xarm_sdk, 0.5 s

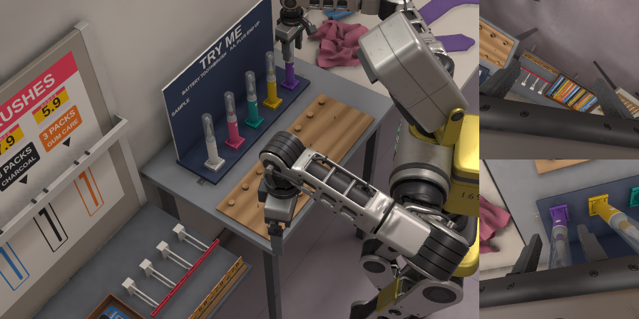R 466 -477 171, 0 0 -100, 37 93 0, 55. L 292 341 476, 0 0 -100, 0 100 0, 110. Base. Camera 114 1000 1514, 23 -59 -77, -96 -27 -8
right.set_servo_cartesian([466.3, -477.1, 170.8, -180.0, 0.3, 158.5])
right.set_gripper_position(426)
left.set_servo_cartesian([292.4, 340.5, 476.1, -179.9, 0.0, -180.0])
left.set_gripper_position(850)
base.move(0.0, 0.0, 0.0)

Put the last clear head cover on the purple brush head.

right.set_servo_cartesian([401.8, -408.3, 209.4, -180.1, 0.1, 158.5])
left.set_servo_cartesian([292.2, 340.5, 476.1, -179.9, 0.0, -180.0])
